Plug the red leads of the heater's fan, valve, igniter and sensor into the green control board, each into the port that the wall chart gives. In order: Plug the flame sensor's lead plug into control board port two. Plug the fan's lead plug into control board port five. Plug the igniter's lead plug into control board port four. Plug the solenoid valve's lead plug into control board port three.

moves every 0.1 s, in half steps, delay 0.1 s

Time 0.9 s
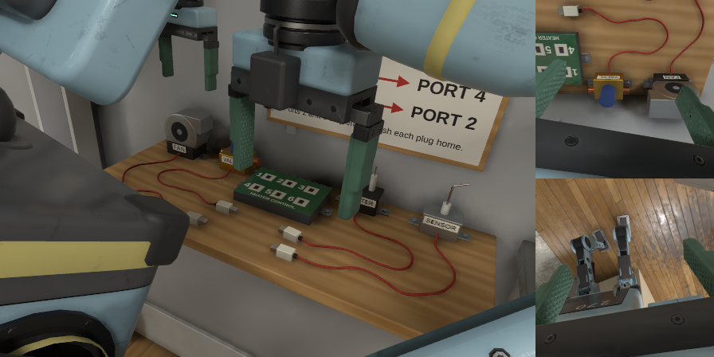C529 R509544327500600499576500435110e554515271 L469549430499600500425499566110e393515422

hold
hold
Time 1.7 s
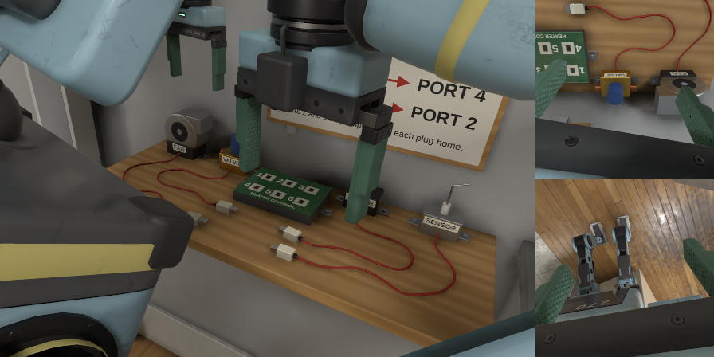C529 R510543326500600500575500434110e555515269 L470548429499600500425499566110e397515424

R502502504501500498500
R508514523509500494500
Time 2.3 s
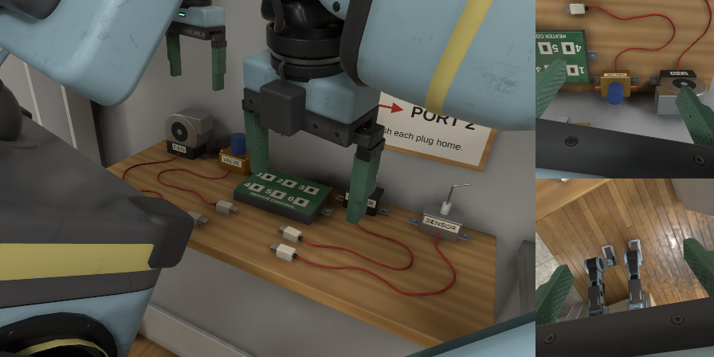C529 R513550337508599515575504434110e556517271 L470548429499600500425499566110e397515424

R512524541520500490500
R507512520511500496500
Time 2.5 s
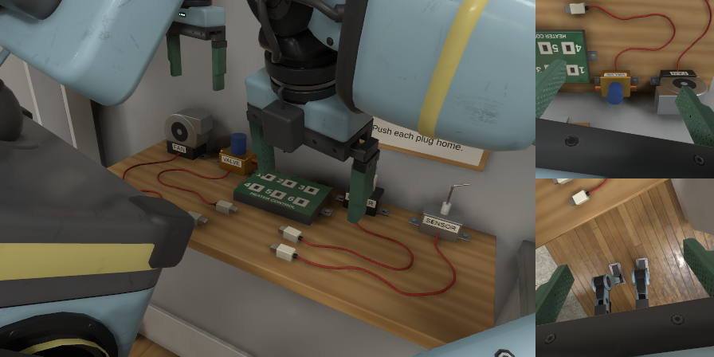C529 R515554343513596524575506435110e557518272 L470548429499600500425499566110e397515424

hold
R502500501
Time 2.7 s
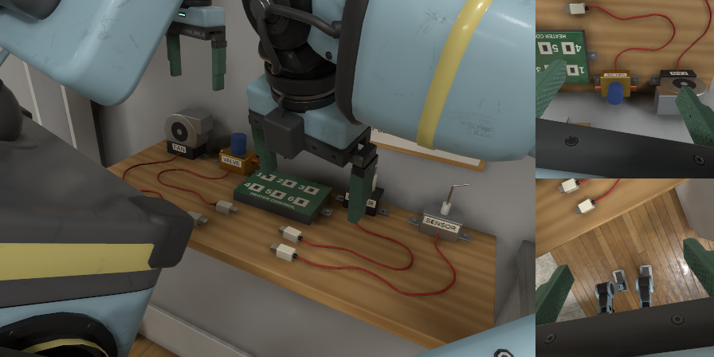C529 R515555344514595526575507435110e557519272 L470548429499600500425499566110e397515424

hold
R499500502502502501460 L500500500498496499460
R498502509506514515460 L502504494494480491460
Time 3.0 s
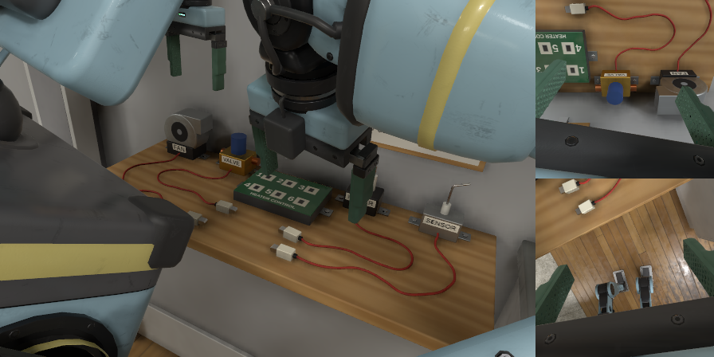C529 R516555344514595526576507435110e557519272 L470548429499600500425499566110e397515424

R500504520509526532460 L504510488489460482462
R503510540510540550468 L505522479477438473500
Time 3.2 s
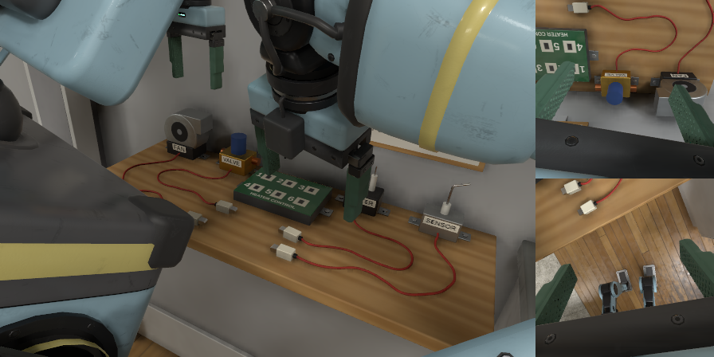C529 R515555346509595528570514430089e558522271 L470549428504600498419505558080e393517426

R506516556508550563500 L508534469467424471500
R507522568503554570500e516544502 L507540463459418472500e432552522
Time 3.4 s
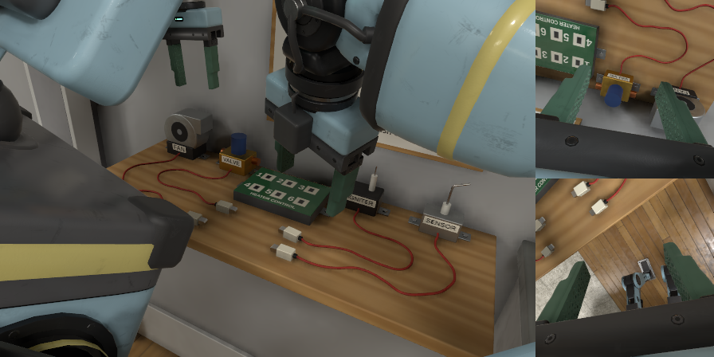C529 R516556349499595531559526423067e559524271 L471551426513599493410514542064e390518427

R510524574498554573500e514544511 L507542460453418473500
R511528576491552573500e515550521 L505544459448422476500
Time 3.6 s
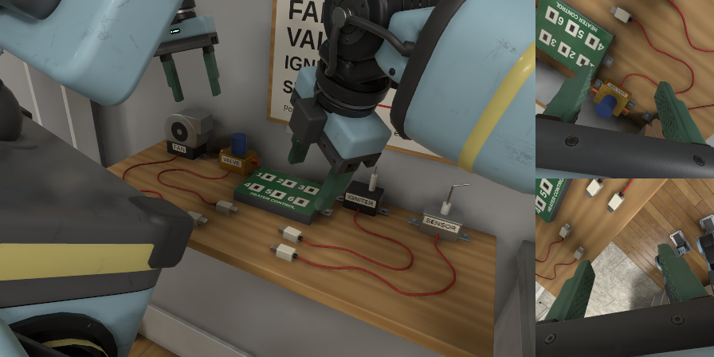C529 R516558356481592534533539414064e561529271 L472555423526595485405528510064e383523429

R511532576485550574500e513554530 L507546458441426479500
R511540576480546575500e510556537 L507552458436430482500
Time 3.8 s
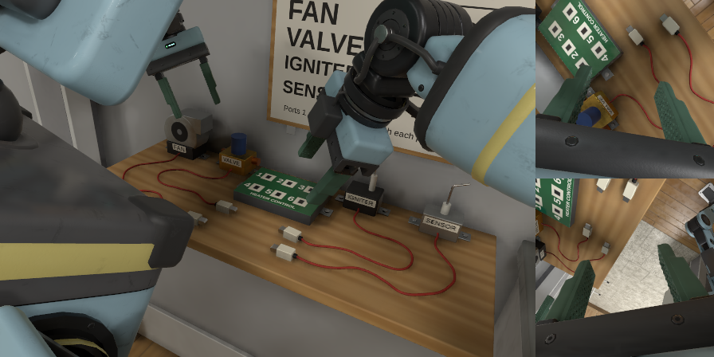C529 R518562366459583537497539408064e563537275 L473561417544587476412536468064e371531430

R511546573475542574500e507556538 L505552459432434484500
R509552559472532564500 L502554464431442489500
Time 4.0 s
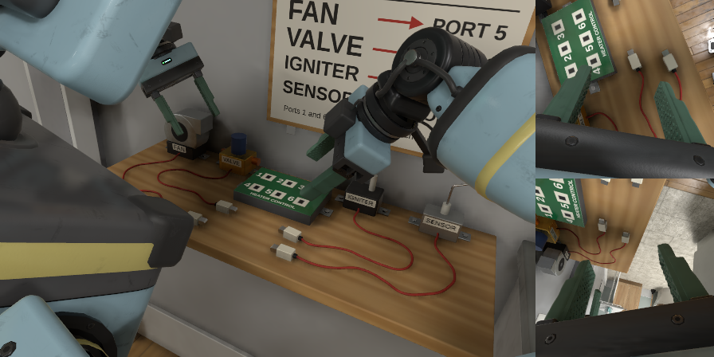C529 R519565373447576538477531408064e564540277 L473565414553579471422532446064e368534430

R507552545476524552500 L503550470437452491500
R504548525486514532500 L501546478453468493500
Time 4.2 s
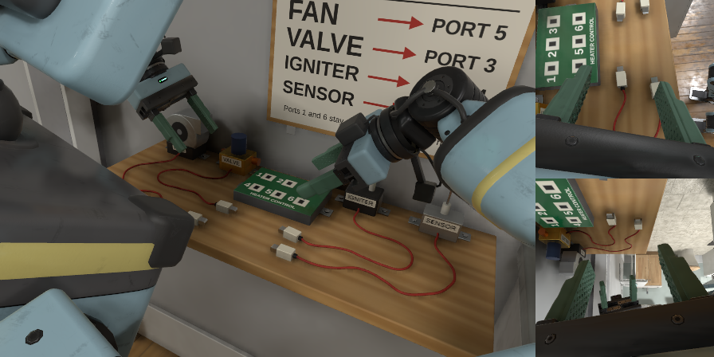C529 R520571379434565538460513409064e564546282 L474571410564569465438518423064e362540430

R502536511495506514500 L501536488472482497500
R500518503 L499520494488492499500
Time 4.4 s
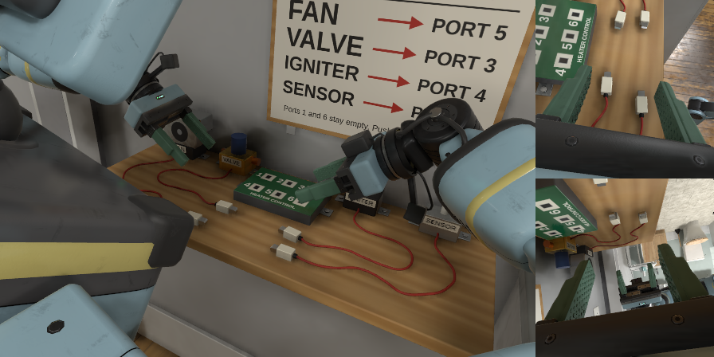C529 R520577383428557539453500412064e564552284 L474577407571559462451503413064e358546429

hold
R500502500
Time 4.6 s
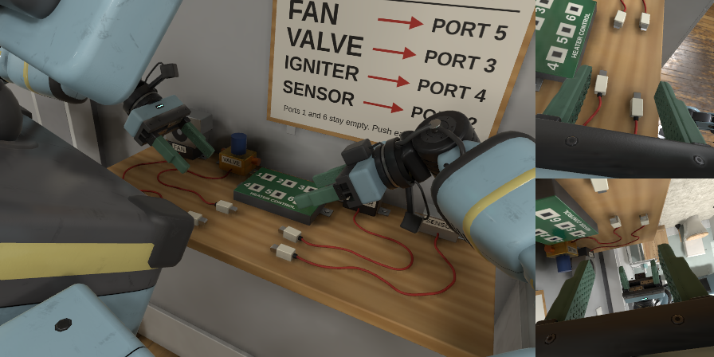C529 R520578383427557539453500412064e564553284 L474579407572558461453500412064e357546429

hold
R497502498500500500469
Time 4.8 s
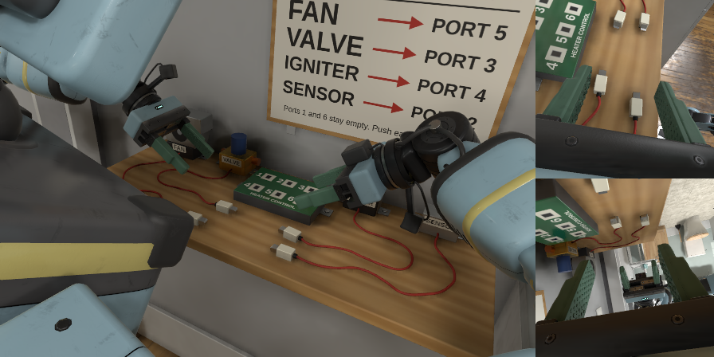C529 R520578383428557539453500412064e564553284 L474579406572558461453500412064e357546429

R485514486
R472532477
